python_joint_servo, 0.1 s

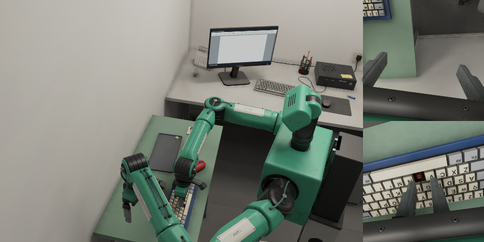R joints 91 -4 -100 92 -89 80 -94, 456 165 67, -1 0 -100, -17 99 0, 22. L joints 111 70 -94 105 101 -104 36, 519 431 273, 0 0 -100, 0 100 0, 110. Torso joints 578. Base. Camera 34 1175 1317, 32 -74 -59, -90 -43 4
right.servo_j([1.584, -0.068, -1.742, 1.597, -1.560, 1.394, -1.648])
right.gripper.move(0.022)
left.servo_j([1.943, 1.229, -1.639, 1.830, 1.767, -1.811, 0.620])
left.gripper.move(0.110)
torso.move(0.578)
base.move(0.000, 0.000, 0.000)

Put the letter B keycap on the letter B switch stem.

right.servo_j([1.594, 0.030, -1.744, 1.645, -1.558, 1.393, -1.515])
left.servo_j([1.942, 1.228, -1.640, 1.829, 1.766, -1.810, 0.621])
